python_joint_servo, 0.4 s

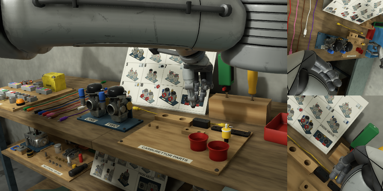R joints 52 70 -50 102 -119 60 -141, 637 -279 948, 0 1 -100, 99 14 0, 35, tips 14 25 134, 25 76 136, 7 77 135, -11 43 72. L joints 52 65 -42 52 -38 112 -129, 576 360 1159, -58 -80 18, -27 39 88, 22, tips 15 -31 134, 25 -69 136, 6 -70 135, -11 -70 131. Torso joints 730. Base. Camera -33 -636 1204, 74 60 -30, 61 -79 -8
right.servo_j([0.911, 1.213, -0.877, 1.789, -2.083, 1.051, -2.457])
right.gripper.move(0.035)
right.move_thumb(0.014, 0.025, 0.134)
right.move_index(0.025, 0.076, 0.136)
right.move_middle(0.007, 0.077, 0.135)
right.move_ring(-0.011, 0.043, 0.072)
left.servo_j([0.910, 1.126, -0.730, 0.910, -0.665, 1.963, -2.245])
left.gripper.move(0.022)
left.move_thumb(0.015, -0.031, 0.134)
left.move_index(0.025, -0.069, 0.136)
left.move_middle(0.006, -0.070, 0.135)
left.move_ring(-0.011, -0.070, 0.131)
torso.move(0.730)
base.move(0.000, 0.000, 0.000)

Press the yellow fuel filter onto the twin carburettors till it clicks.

right.servo_j([0.847, 1.294, -0.867, 1.698, -2.063, 0.981, -2.469])
right.gripper.move(0.036)
right.move_thumb(0.014, 0.024, 0.134)
left.servo_j([0.910, 1.125, -0.730, 0.908, -0.665, 1.964, -2.246])
left.move_thumb(0.015, -0.032, 0.135)
